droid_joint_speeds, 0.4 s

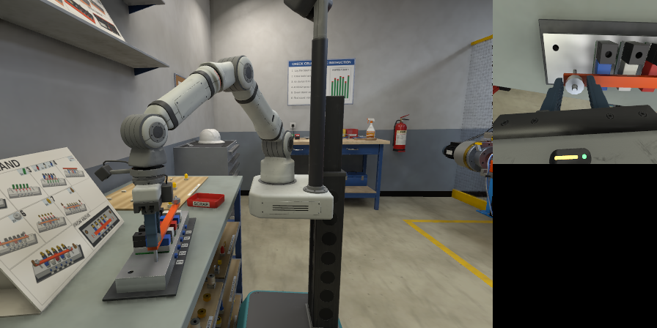R joints -65 48 72 0 60 48, 339 600 100, 0 0 -100, 29 -96 0, 36. Torso joints 527. Base. Camera 89 1102 347, 9 -98 -18, -100 -9 -2

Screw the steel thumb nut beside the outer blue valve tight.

[0.00, 0.00, -0.01, 0.00, 0.01, -2.21, 0.68, 0.000, 0.000, 0.000, 0.000]
